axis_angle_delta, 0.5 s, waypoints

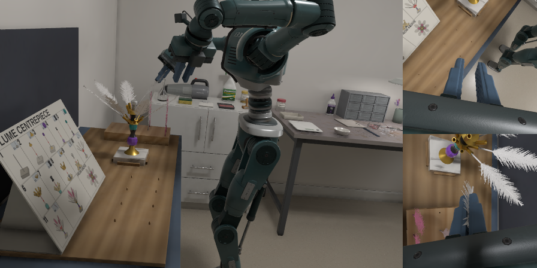R 419 -10 317, 48 45 -75, 77 20 61, 1. L 324 490 408, 24 -51 -83, -90 -44 1, 18. Base. Camera 318 1445 548, -7 -95 -30, -99 4 11

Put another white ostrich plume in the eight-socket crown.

right position: -7.8 8.8 -2.0; rotation: 0.07 -0.96 0.28 13.4; gripper: 0.0
left position: 0.0 0.0 0.0
base: 0.0 0.0 0.0
